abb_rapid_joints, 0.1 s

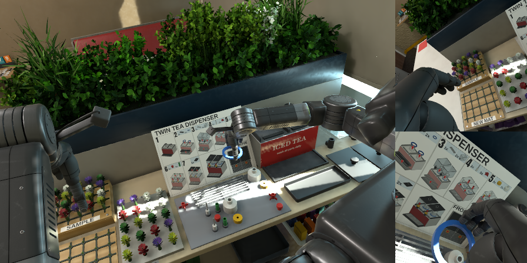R joints 85 16 -83 86 46 -94 88, 563 -45 1023, 1 0 -100, 93 -38 1, 69, tips 15 6 124, 21 90 125, 4 90 125, -12 84 122, -27 83 111. L joints 9 114 22 93 110 -81 12, 378 463 1313, 0 0 -100, -100 0 0, 96, tips 15 12 123, 21 -106 124, 4 -106 125, -13 -107 122, -28 -104 102. Torso joints 343. Base. Camera -88 405 1670, 74 -36 -56, -51 -85 -13
T_ROB_R: MoveAbsJ [84.7,16.3,-82.7,86.0,46.3,-94.5,88.1], vmax, fine, tool0;
T_ROB_R: g_MoveTo 69.4;
T_ROB_R: Set_thumb [15.4,5.5,124.4];
T_ROB_R: Set_index [21.1,90.2,125.2];
T_ROB_R: Set_middle [3.8,89.5,125.1];
T_ROB_R: Set_ring [-12.2,84.3,121.6];
T_ROB_R: Set_little [-26.5,82.8,110.9];
T_ROB_L: MoveAbsJ [9.3,113.5,22.2,93.5,110.3,-81.0,12.1], vmax, fine, tool0;
T_ROB_L: g_MoveTo 96.0;
T_ROB_L: Set_thumb [15.0,12.0,123.1];
T_ROB_L: Set_index [21.1,-105.6,124.2];
T_ROB_L: Set_middle [4.0,-106.2,125.3];
T_ROB_L: Set_ring [-12.6,-106.9,121.5];
T_ROB_L: Set_little [-28.1,-104.4,102.2];
Set_torso [342.6];
Set_base [0.0,0.0,0.0];

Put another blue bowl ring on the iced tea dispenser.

T_ROB_R: MoveAbsJ [86.3,22.2,-82.9,86.0,48.3,-93.9,86.4], vmax, fine, tool0;
T_ROB_R: g_MoveTo 54.7;
T_ROB_R: Set_thumb [16.3,27.6,123.0];
T_ROB_R: Set_index [20.4,77.3,125.2];
T_ROB_R: Set_middle [3.7,83.0,124.0];
T_ROB_R: Set_ring [-12.2,84.5,121.6];
T_ROB_R: Set_little [-27.4,86.0,108.8];
Set_base [0.0,-0.2,0.0];
